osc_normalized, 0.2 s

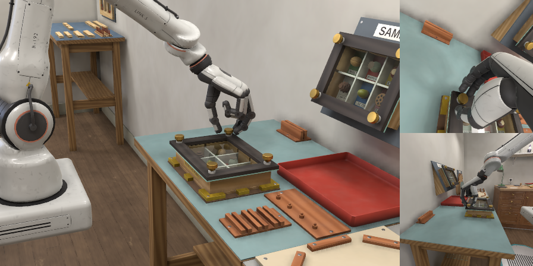R 619 80 94, -1 -1 -100, 94 -34 0, 31, tips 22 40 176, 33 93 178, 9 93 177, -14 57 94, -31 55 85. Base. Camera 13 -1145 555, 37 87 -33, 92 -39 1

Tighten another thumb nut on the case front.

[0.005, -0.001, 0.002, 0.002, 0.003, 0.011, 0.53, 0.000, 0.000, 0.000, 0.000, 0.000, 0.000, 0.000, 0.000, 0.000, 0.000, 0.000, 0.000, 0.000, 0.000, 0.000, 0.000, 0.000, 0.000]
